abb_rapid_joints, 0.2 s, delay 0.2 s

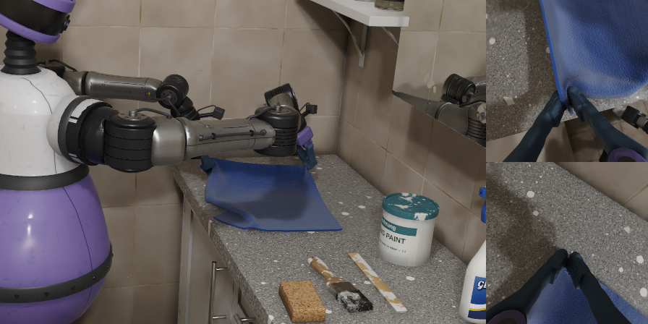R joints 87 33 -91 60 -118 70 60, 730 -348 979, 46 -25 -85, -47 -88 0, 2. L joints 84 -1 -86 72 -108 67 27, 554 -142 978, 30 -35 -89, -74 -67 2, 2. Torso joints 251. Camera -1140 -1096 1674, 84 42 -33, 47 -88 7
T_ROB_R: MoveAbsJ [87.2,32.9,-90.6,59.5,-118.3,69.6,60.4], vmax, fine, tool0;
T_ROB_R: g_MoveTo 1.7;
T_ROB_L: MoveAbsJ [83.9,-1.5,-85.8,71.6,-108.2,66.9,27.0], vmax, fine, tool0;
T_ROB_L: g_MoveTo 2.2;
Set_torso [250.8];

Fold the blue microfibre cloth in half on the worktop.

T_ROB_R: MoveAbsJ [84.1,20.8,-89.9,40.4,-116.4,64.9,53.9], vmax, fine, tool0;
T_ROB_R: g_MoveTo 0.3;
T_ROB_L: MoveAbsJ [81.8,-1.8,-86.9,63.1,-106.4,66.8,20.7], vmax, fine, tool0;
T_ROB_L: g_MoveTo 0.1;
